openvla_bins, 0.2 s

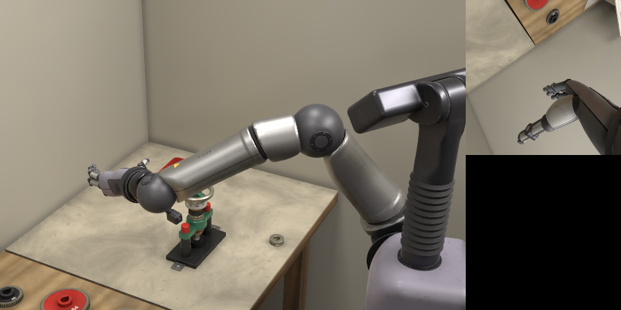R -219 29 1457, 0 -43 90, -95 29 14, 81, tips 13 -10 103, 18 89 104, 3 90 105, -11 90 102. Base. Camera 1848, 1 -88 -48

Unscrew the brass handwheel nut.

127 128 129 128 128 128 255 128 128 128 128 128 128 128 128 128 128 128 128 139 127 108
